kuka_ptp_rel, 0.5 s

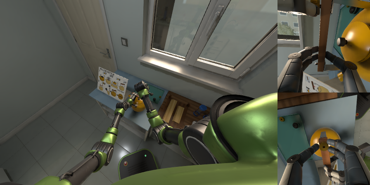R joints -6 12 99 -33 -88 -128, 570 -234 204, -1 0 -100, -61 79 0, 20, tips 0 -20 145, 12 17 146, -12 17 147. L joints -28 17 67 21 -44 -31, 642 -167 171, 65 -75 -12, -8 9 -99, 11, tips 0 9 142, 12 -19 147, -12 -19 147. Torso joints 732. Base. Head -18 52. Camera 102 -23 950, 58 -19 -79, -31 -95 0

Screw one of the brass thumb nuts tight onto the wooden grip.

R: PTP_REL {A1 3.03, A2 -2.54, A3 3.11, A4 14.63, A5 9.07, A6 -23.77}
R: GRIP(0.1)
R: SET_thumb({thumb_x 0.0, thumb_y 6.6, thumb_z -2.2})
R: SET_index({index_x 0.0, index_y -6.6, index_z -1.9})
R: SET_middle({middle_x 0.0, middle_y -5.4, middle_z -2.0})
L: PTP_REL {A1 0.01, A2 0.05, A3 -0.09, A4 0.03, A5 0.02, A6 -0.03}
L: GRIP(0.0)
